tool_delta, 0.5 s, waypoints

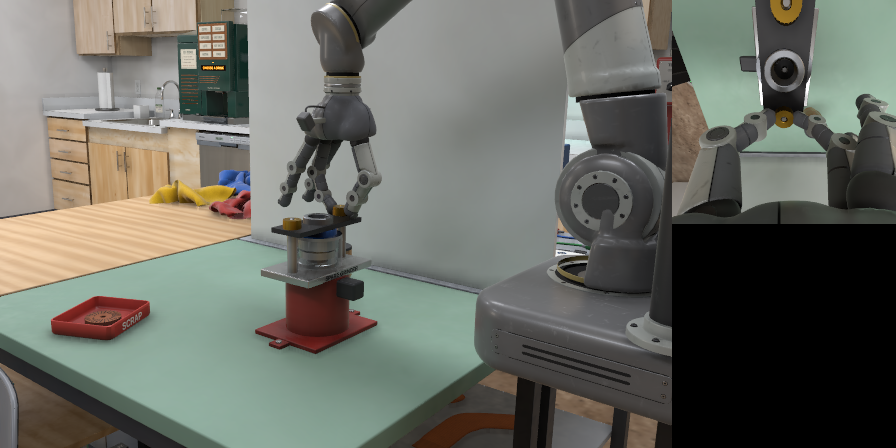R 10 211 1109, 0 100 0, -76 0 66, 20, tips 0 -22 175, 30 101 174, 0 20 177, -30 101 174. Camera 415, 0 22 98, 100 -1 0

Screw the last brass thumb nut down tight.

R500499499500500612486t500516494i500495503m500474489r500494502
